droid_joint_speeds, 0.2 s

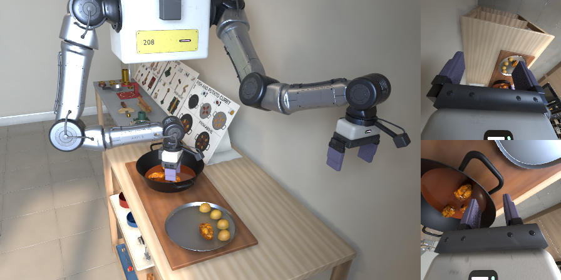R joints 9 21 -77 113 14 -95 24, 180 -19 126, 0 0 -100, 81 -58 0, 45. L joints 54 -8 20 62 -23 -112 -15, 665 258 387, 0 1 -100, 0 -100 -1, 94. Torso joints 761. Base. Camera 1157 -384 786, -79 41 -45, 44 90 5

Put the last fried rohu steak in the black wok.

[0.12, -0.32, 0.65, -0.47, 0.18, -0.06, 0.55, 0.52, 0.00, 0.00, 0.00, 0.00, 0.00, 0.00, 0.00, 0.00, -0.002, 0.000, 0.000, 0.00]
